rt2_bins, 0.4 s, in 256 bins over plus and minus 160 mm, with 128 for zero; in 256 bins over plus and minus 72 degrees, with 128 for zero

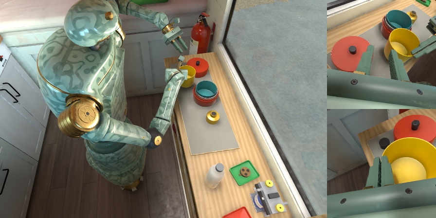R 420 244 133, 5 84 -54, 100 -6 0, 2. L 446 359 185, 65 -55 -53, -65 -76 0, 30. Base. Camera 419 -558 901, -6 57 -82, 100 7 -3

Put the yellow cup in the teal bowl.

0 153 111 175 128 128 123 255 128 128 128 128 128 128 184 128 128 128
